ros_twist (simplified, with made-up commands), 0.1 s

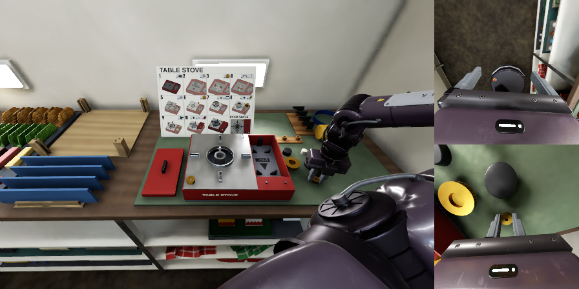R 215 -549 25, 0 0 -100, -78 -63 0, 23. L 354 447 162, 0 0 -100, 71 -71 0, 110. Base. Head -36 43. Camera 119 -49 540, 59 -43 -68, -59 -81 0

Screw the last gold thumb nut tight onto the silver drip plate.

right_twist: {linear: {x: -0.004, y: -0.007, z: 0.097}, angular: {x: 0.00, y: 0.00, z: 0.00}}
right_gripper: {position: 0.000}
left_twist: {linear: {x: 0.000, y: 0.000, z: 0.000}, angular: {x: 0.00, y: 0.00, z: 0.00}}
left_gripper: {position: 0.110}
cmd_vel: {linear: {x: 0.000, y: 0.000}, angular: {z: 0.00}}
head: {pan: 0.00, tilt: 0.00}
